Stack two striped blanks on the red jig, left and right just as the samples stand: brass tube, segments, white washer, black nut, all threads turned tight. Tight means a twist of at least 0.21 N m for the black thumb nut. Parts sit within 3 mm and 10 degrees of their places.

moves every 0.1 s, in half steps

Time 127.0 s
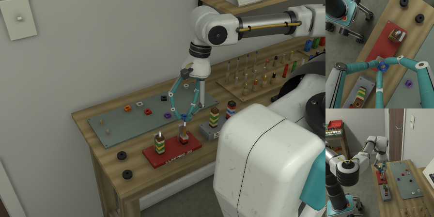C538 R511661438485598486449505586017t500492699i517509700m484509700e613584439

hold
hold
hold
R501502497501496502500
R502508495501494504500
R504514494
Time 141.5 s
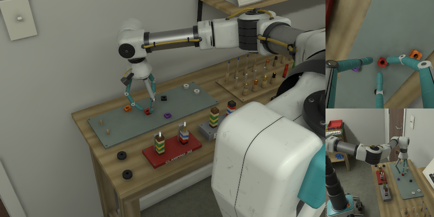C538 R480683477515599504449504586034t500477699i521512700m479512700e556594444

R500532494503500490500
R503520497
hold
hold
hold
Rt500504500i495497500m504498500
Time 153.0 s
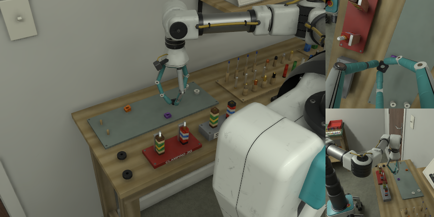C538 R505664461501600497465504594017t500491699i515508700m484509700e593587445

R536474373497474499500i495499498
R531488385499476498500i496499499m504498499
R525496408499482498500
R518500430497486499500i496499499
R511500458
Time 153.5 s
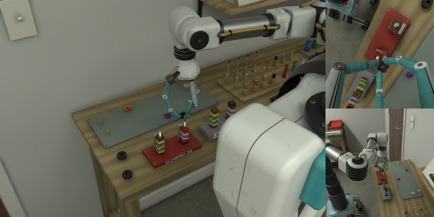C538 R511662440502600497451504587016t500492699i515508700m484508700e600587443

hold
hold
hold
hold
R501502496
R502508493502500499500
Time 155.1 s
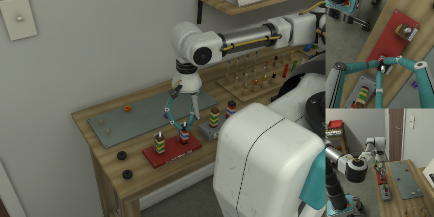C538 R512670437502600496450504586016t500492699i515507700m484508699e601589442

R501500496
Rt500497500i498500499m502500499
Rt500489501i502503500m498503500
R501496496t500485501i505504500m496504500
R501494496i505504500m496504500
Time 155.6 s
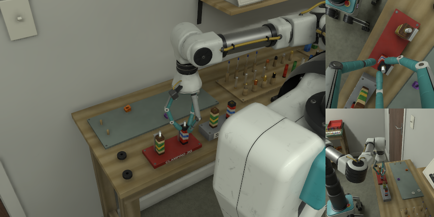C538 R512670437502600497450504586027t500481700i518510700m482510699e601590442

R501486496t500495500
R501470496i501501500
R502452499
R505442521
R511444549
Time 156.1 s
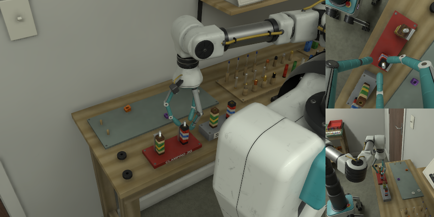C538 R512665437502600497449504586035t500476700i521512700m479512699e602587443

R518462587502500499500
R522486611
R528506626503500501500
R527520630
R530528632e504498499
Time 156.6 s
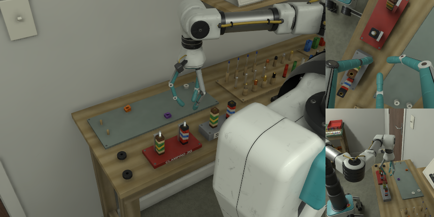C538 R516662459502600497449503586035t500476700i521512700m479512699e605585442

R529534630504500501500
R529536630
R527536630
R529538630504500501500
R528536628505500502500
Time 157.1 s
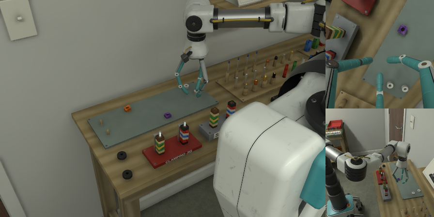C538 R522669486501600498449503586035t500476700i521512700m479512699e601586443

R528536622
R525532612
R520526593
R515520571504500501500
R509510543
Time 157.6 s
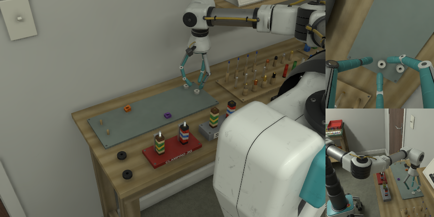C538 R527676507500600499449501586035t500476700i521512700m479512699e593589445

hold
hold
hold
hold
R501512496e492502503
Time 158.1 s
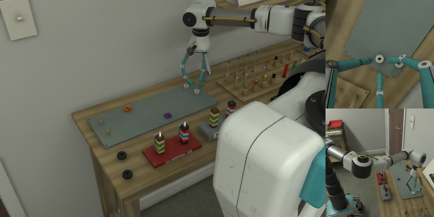C538 R527677511500600500449500586035t500476700i521512700m479512699e591589445

R499528496
R499540496
R499544496
R501538497
R499530496
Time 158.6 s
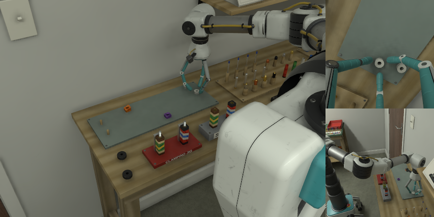C538 R527685511500600500449500586035t500476700i521512700m479512699e590592445

R501518496
hold
hold
hold
Rt500503500i497499500m502499500
Rt500509500i493496500m507496500
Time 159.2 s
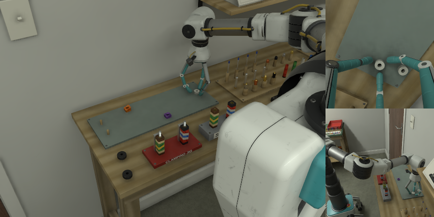C538 R527687510500600500449500586034t500477700i520512700m479512699e589593444

Rt500511500i490494500m510494500
Rt500506500i496497500m504497500
Rt500501500
Rt500504498i495497498m504497498
R499494496m505497498
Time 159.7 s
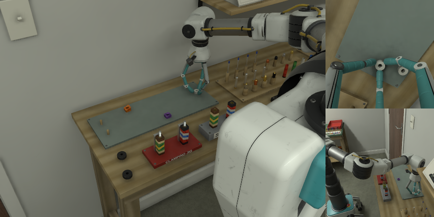C538 R527687510500600500449500586019t500486700i514508700m486508699e589593444

R499478496
R497458492
R493442469
R487434439
R480438407
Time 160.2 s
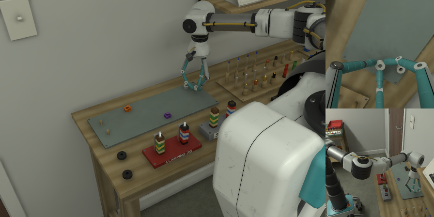C538 R526680507500600501449499586018t500486699i514508700m486508699e593590444

R476442385e552476492
R472448374e548478492
R472452368e542480492
R472454366
R470454366
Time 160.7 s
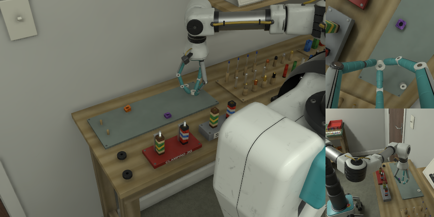C538 R521670483500600501449499586018t500486699i514508700m486508699e603586442

R470452366
R469454365
R471464364
R471474364m505498499
R472488372
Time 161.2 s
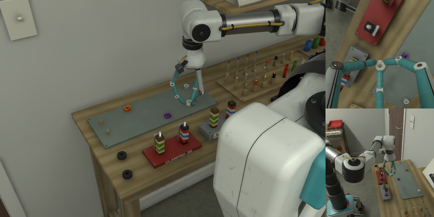C538 R515662457500600501449499586018t500486699i514508700m486508699e605585442

R474496384e489502504
R480500407e489502504
R484500431e492504503
R491500457
hold
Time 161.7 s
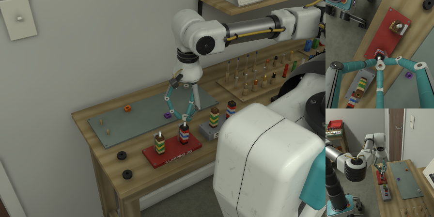C538 R511662440500600501449499586018t500486699i514508700m486509699e602586443

hold
hold
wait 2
R499502498498500501500
R499504496t500503500i494498498m505497498
R499508496
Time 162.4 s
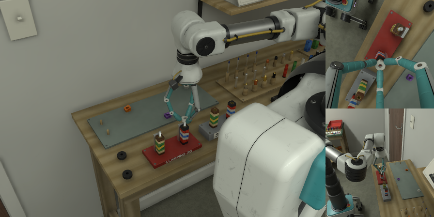C538 R511663439500600500449500586018t500486699i514508699m486509699e602587443

R499510496
R499510496
R499510498
R499510498
R499512498
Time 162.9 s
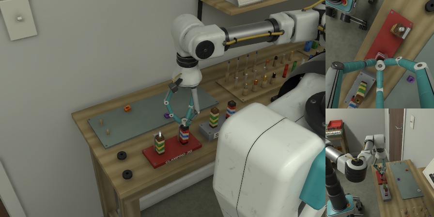C538 R511665439500600500449500586018t500486700i513509699m486508699e602588443

R501512496i495496499
R501512496
R501510496
R499510496
hold
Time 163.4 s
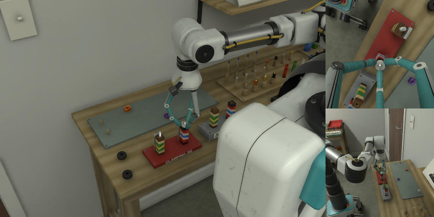C538 R511668438500600500449500586018t500486700i513508700m486508699e602589442

hold
hold
hold
Rt500502499i497499499m503499499
Rt500499500i500500501m501500500
Ri501500500m499500500
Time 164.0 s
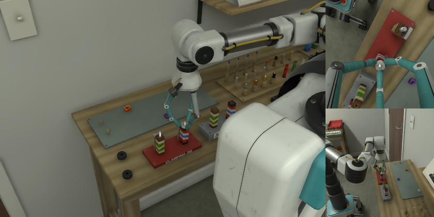C538 R511668438500600500449500586019t500486700i514509700m486509699e602589442

Rt500498500i502500500m499501500
Rt500498500i502501499m498501500
Rt500497500i503502500m498501500
Rt500492500i506504500m494503500
Ri505503500m495502500
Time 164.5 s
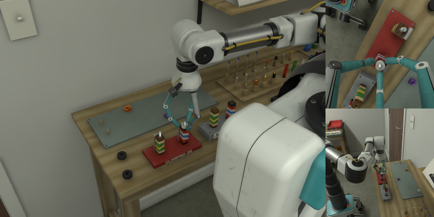C538 R511668438500600500449500586028t500480700i518511700m482511700e602589442

Rm498501500
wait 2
Ri500499500
R501494497
R501490497
R499474498
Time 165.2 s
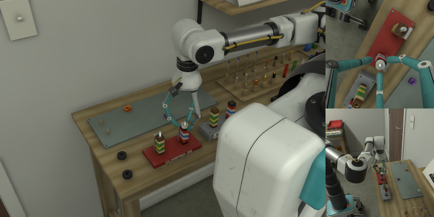C538 R511668438500600500449500586035t500476700i521512700m480512700e602589442

R500454500
R501448521
R506460557
R509480597
R510500624
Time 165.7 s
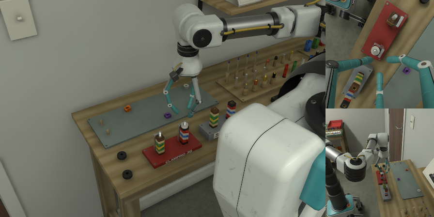C538 R511661448500600500449500586035t500476700i521512700m480512700e603586443

R511514634e501490502
R511524638
R513528638
R513532638
R513532638
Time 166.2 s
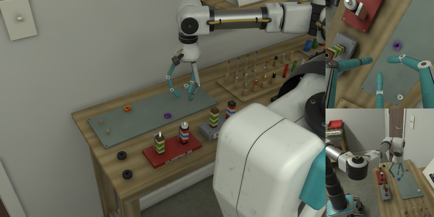C538 R514666476500600499449501586035t500476700i521512700m480512700e600585444

R511532638504500501500
R511532638
R513532638
R511530634
R511528628
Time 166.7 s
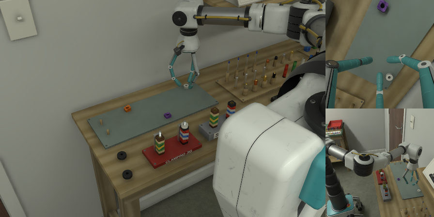C538 R516673504500600499449501586035t500476700i521512700m480512700e588588446

R510524611
R508520588
R504512560
R503504533
hold
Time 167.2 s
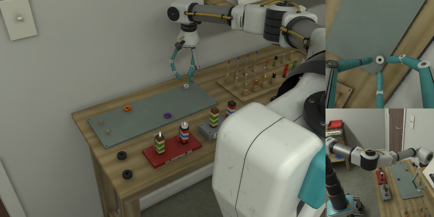C538 R517677520500600500449500586035t500476700i521512700m480512700e574590446

hold
hold
hold
R499512496
R500528494e482508498
R498540494
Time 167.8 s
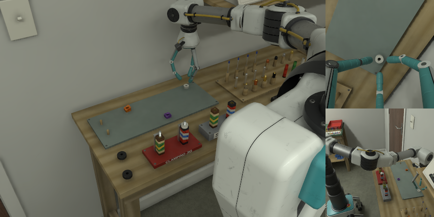C538 R517679520500600500449500586035t500476700i521512700m480512700e573591446

R501544496
R501538496
R501530496
R499518496
hold
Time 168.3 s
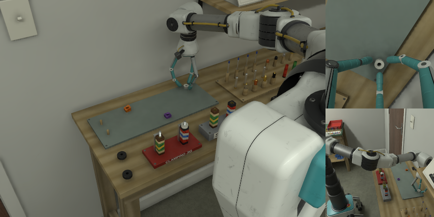C538 R517686520500600500449500586035t500476700i521512700m480512700e570594446

hold
hold
Rt500504500i497499500m502499500
Rt500509500i492496500m507496500
Rt500502499i497499499m502499499
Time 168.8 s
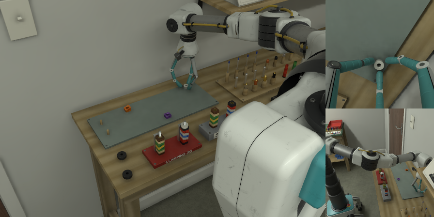C538 R517687520500600500449500586024t500482700i516509700m484509700e570594445

Rt500504498i494497498m505497498
R501494496t500504499i495497499m505497499
R500476494
R499458490
R492442467i497498499
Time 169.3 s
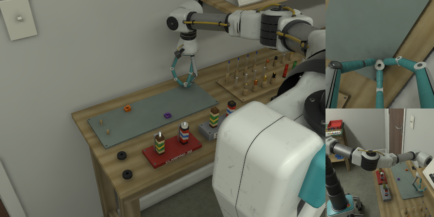C538 R517684520500600501449499586019t500484699i514508699m486508699e571593446

R484438438
R475444407
R470452385e570484499
R467460370e563488497
R465462366e550488497
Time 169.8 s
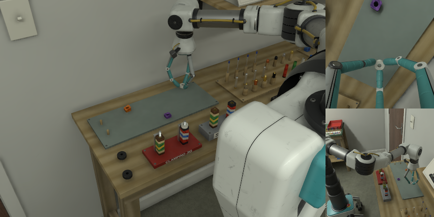C538 R512674501500600501449499586019t500484699i514508699m486508699e585589446

R465464364e539490497
R463464365
R463464365
R463466365
R465466364
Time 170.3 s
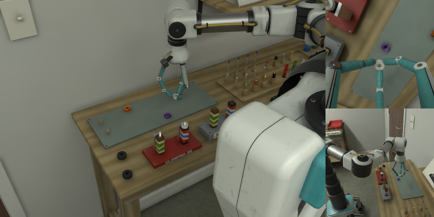C538 R504668474500600501449499586019t500484699i514508699m486508699e592588445

R465466364
R463466365
R463468365e480496505
R463474365
R465482366
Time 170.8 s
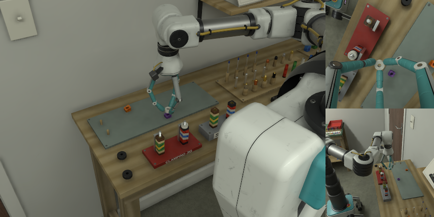C538 R497662448500600501449499586019t500484699i514508699m486508699e589588446

R466492374
R470498385
R476502409
R482502432
R490500459
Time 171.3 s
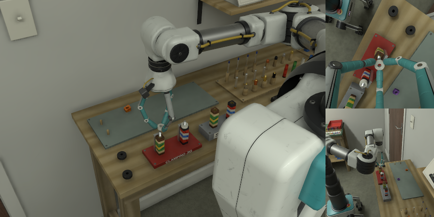C538 R492662428500600501449499586019t500484699i514508699m486508699e582591446

hold
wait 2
R499498496
hold
R497500499499500498500
R497504499
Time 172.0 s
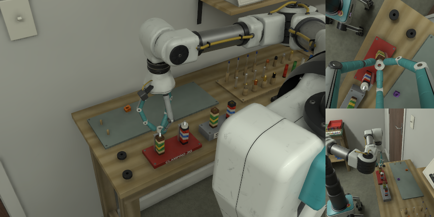C538 R491662427500600500449500586019t500484699i514508699m486508699e581591446

R498508501497500499500
R497510499
R499510498
R499510498
R499512496
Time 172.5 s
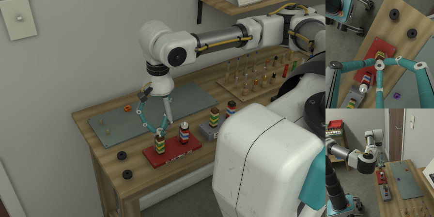C538 R491664427501600499449501586019t500484699i514508699m486508699e580592446

R499512496
R499512496
R499512498
R501512497
R501512497
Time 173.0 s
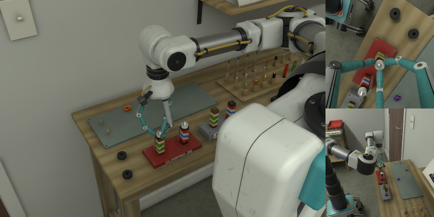C538 R491667427501600499449501586019t500484699i514508699m486508699e580594445

R501508497
R499504498
hold
hold
hold
Rt500501499i498500499m502499499
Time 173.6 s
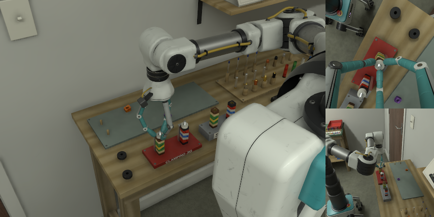C538 R491668427500600499449501586019t500484699i514508699m486508699e580594445

Rt500501500i500500501m500500501
Rt500499500i501500500m499501500
Rt500498500i502500500m499501500
Rt500497500i502501499m498501499
Rt500496500i504502500m497502500
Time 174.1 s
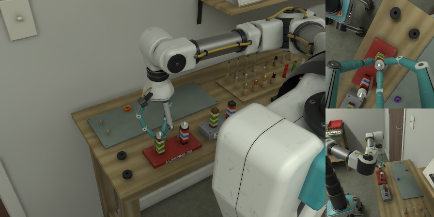C538 R491668427500600499449501586024t500481699i516509699m484509699e580594445

Rt500491500i508505500m492504500
Ri507505500m493504500
Ri505503500m495503500
hold
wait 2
R499494496
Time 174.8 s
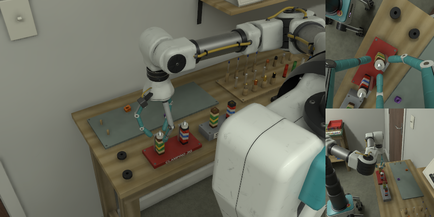C538 R491668427500600499449501586042t500472699i524514699m476514699e580594445

R499492496
R499478496
R501462497
R490450497502488499500
R473450495502464499500e475468509
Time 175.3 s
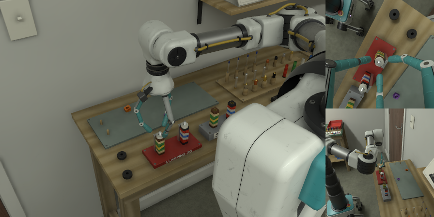C538 R491663427500600499447501585042t500472699i524514699m476514699e580592446

R451464492500440500500
R434480494500420500500
R425492493500408500500
R421498492500402500500
R418500491501398502500
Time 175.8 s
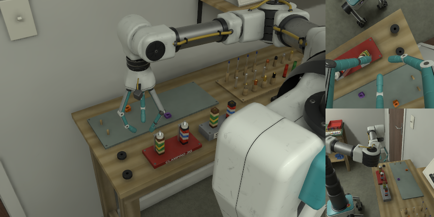C538 R477660427501600500410501543042t500472699i524514699m476514699e568589446

R418502491501398502500
R423504491501398502500
R429512491501398502500e437492490
R442524493501398502500
R460540495501398502500
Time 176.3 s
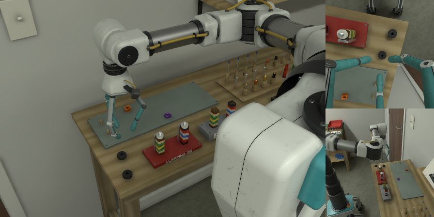C538 R463663425500600500403500474042t500472699i524514699m476514699e553588445

R477556495501398502500
R488568496501398502500
R495570498501404502500
R499566498501412502500
R499550498501432502500e499510498
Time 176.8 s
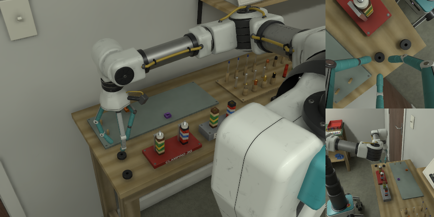C538 R461676425500600499440499420042t500472699i524514699m476514699e550592443

R501530497e500504500
R501514497502480499500
hold
hold
hold
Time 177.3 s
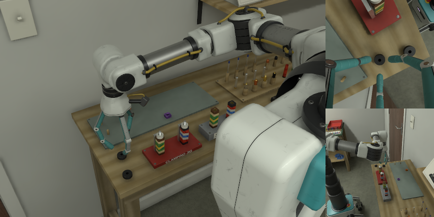C538 R461679425500600500451500413042t500472699i524514699m476514699e550593443

R499512496
R497528497
R499540496
R499544498
R499538498
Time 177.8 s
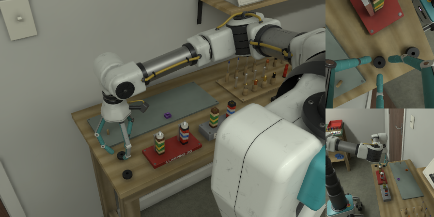C538 R461685425500600500451500413042t500472699i524514699m476514699e549595442

R499532498
hold
R501510496
hold
hold
hold
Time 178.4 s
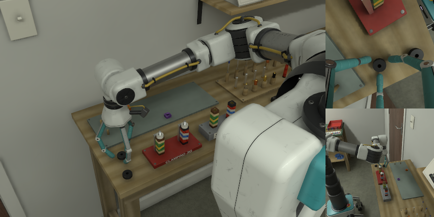C538 R461689425500600500451500413042t500472699i524514699m476514699e549598441

Rt500502500i498499500m502499500
Rt500507500i493496500m507496500
Rt500511500i490494500m510494500
Rt500501500i498499500m501499500
Rt500504499i494497498m506496498
Rt500507497i490494496m510494496
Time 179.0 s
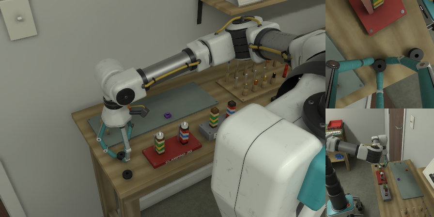C538 R461689425500600500451500413028t500479699i517510699m483510699e549598441

R499494498t500507498i491495497
R499478498t500507498i491495497
R499456498
R501428497
R501406497i491494497
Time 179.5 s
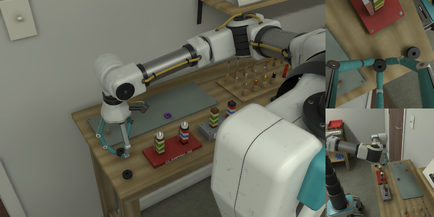C538 R461683425500600500451500413025t500481698i516510699m484509699e550595442

R506390500
R515386501500496500500e521440518
R532402506500474500500
R548426510500448500500
R565452515499422498500
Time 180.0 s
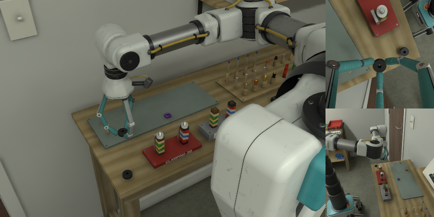C538 R465664426499600500461500408025t500481698i516509699m484509699e555585446

R576472518499408498500
R586486521499400498500
R590494521500398500500e594482509
R593496522500396500500
R593498522499396498500
